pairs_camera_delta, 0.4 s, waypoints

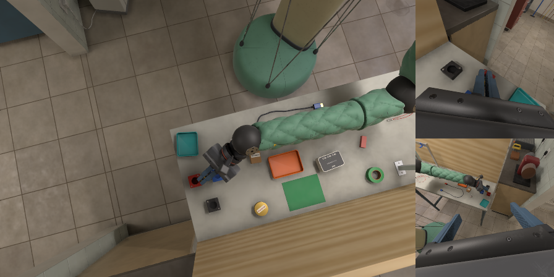R -208 -328 525, 38 77 52, -72 60 -35, 110. L -16 132 890, -62 61 49, -65 -75 11, 5. Camera 974, 0 -13 -99

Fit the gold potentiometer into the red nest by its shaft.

R: position x=+0 y=+0 z=+0 rotation rx=+0.0 ry=-0.1 rz=+0.0 | L: position x=-12 y=-5 z=+8 rotation rx=+0.5 ry=+1.3 rz=+9.3 grip=-5
